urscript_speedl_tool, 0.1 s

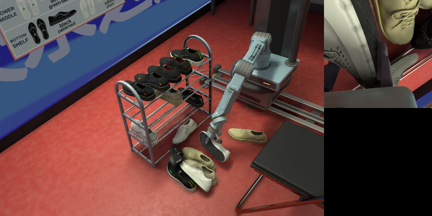R 139 1484 1272, -39 90 -18, -75 -42 -51, 56. Base. Camera 1593, -7 67 74, 99 10 0

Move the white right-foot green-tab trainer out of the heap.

speedl(in_tool([0.000, 0.000, -0.035, 0.00, 0.00, 0.00]), a=5)
rq_move(85)
set_base([0.000, 0.000, 0.00])
